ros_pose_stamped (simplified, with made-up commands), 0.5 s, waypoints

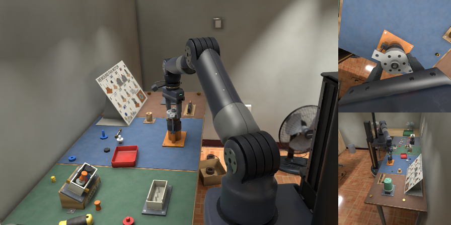R 236 -596 142, 0 0 -100, 56 -83 0, 68. Base. Camera 264 595 668, 0 -92 -40, -100 3 -5
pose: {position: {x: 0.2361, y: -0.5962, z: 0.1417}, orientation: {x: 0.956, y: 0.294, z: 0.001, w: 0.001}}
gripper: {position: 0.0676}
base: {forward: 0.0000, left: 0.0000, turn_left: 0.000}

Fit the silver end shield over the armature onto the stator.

pose: {position: {x: 0.2361, y: -0.5967, z: 0.1296}, orientation: {x: 0.956, y: 0.294, z: 0.001, w: 0.001}}
gripper: {position: 0.0576}
base: {forward: -0.0002, left: -0.0004, turn_left: -0.001}
